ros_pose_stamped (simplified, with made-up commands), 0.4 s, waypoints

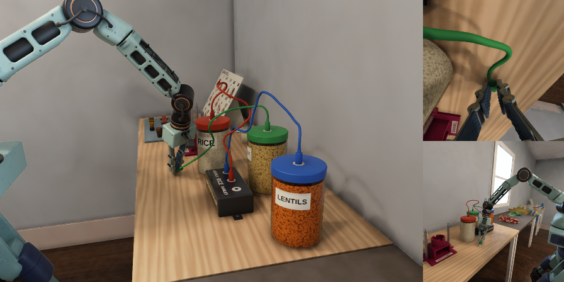R 532 269 35, -12 37 -92, -85 -52 -10, 14. Base. Camera 456 -828 487, 18 93 -32, 98 -20 -4
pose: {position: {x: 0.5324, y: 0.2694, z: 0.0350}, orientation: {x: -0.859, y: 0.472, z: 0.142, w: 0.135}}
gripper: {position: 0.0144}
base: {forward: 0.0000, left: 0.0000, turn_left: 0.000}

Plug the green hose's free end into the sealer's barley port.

pose: {position: {x: 0.5487, y: 0.1941, z: 0.0900}, orientation: {x: -0.930, y: 0.321, z: -0.018, w: 0.177}}
gripper: {position: 0.0000}
base: {forward: 0.0001, left: 0.0001, turn_left: 0.000}
